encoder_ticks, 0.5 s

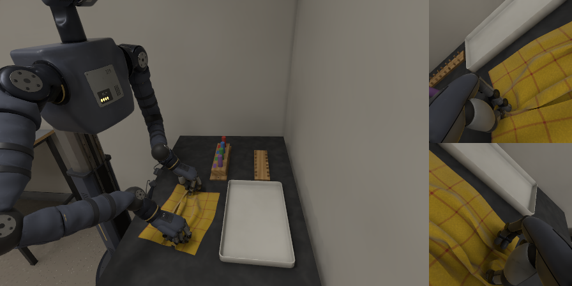R joints 36 49 -94 110 -4 -55 85, 388 -163 16, 0 -1 -100, 98 20 0, 43, tips 15 10 124, 24 69 126, 7 68 125, -10 40 66, -22 39 59. L joints -6 18 -52 109 -29 -76 70, 336 67 16, 1 -1 -100, -98 -21 0, 0, tips 12 -47 120, 25 -46 124, 6 -62 123, -10 -43 56, -22 -41 51. Torso joints 823. Camera 714 -588 685, -31 81 -50, 95 32 -7
2460,2602,982,3301,2001,1424,3014,43,15,10,124,24,69,126,7,68,125,-10,40,66,-22,39,59,1975,2252,1455,3289,1720,1181,2847,0,12,-47,120,25,-46,124,6,-62,123,-10,-43,56,-22,-41,51,823

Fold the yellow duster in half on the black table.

2458,2601,981,3299,1996,1425,3016,33,16,10,124,24,58,126,7,58,125,-10,40,66,-21,39,59,1976,2253,1455,3287,1721,1182,2847,0,18,-62,113,19,-34,118,6,-58,121,-10,-43,56,-22,-41,51,823
